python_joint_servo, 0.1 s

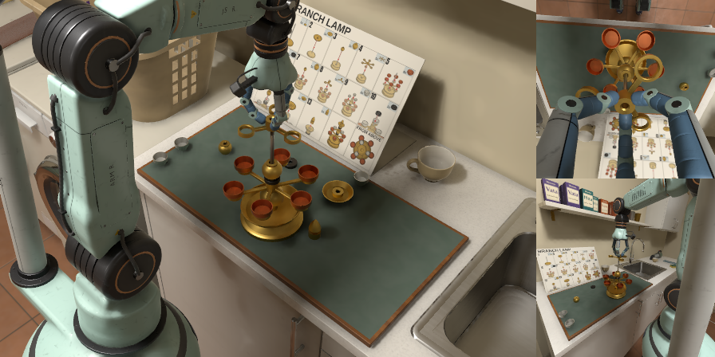R joints 0 -7 105 -1 75 -63, 360 -4 295, 0 -1 -100, 45 89 -1, 20, tips 0 -18 145, 14 8 144, -17 9 145. Torso joints 291. Base. Camera -315 -627 1014, 53 49 -69, 68 -73 0
arm.servo_j([0.003, -0.119, 1.840, -0.013, 1.305, -1.107])
arm.gripper.move(0.020)
arm.move_thumb(0.000, -0.018, 0.145)
arm.move_index(0.014, 0.008, 0.144)
arm.move_middle(-0.017, 0.009, 0.145)
torso.move(0.291)
base.move(0.000, 0.000, 0.000)

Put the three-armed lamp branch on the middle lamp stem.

arm.servo_j([0.002, -0.116, 1.860, -0.014, 1.281, -1.105])
arm.gripper.move(0.005)
arm.move_thumb(0.000, -0.008, 0.140)
arm.move_index(0.002, 0.003, 0.137)
arm.move_middle(-0.002, 0.000, 0.137)
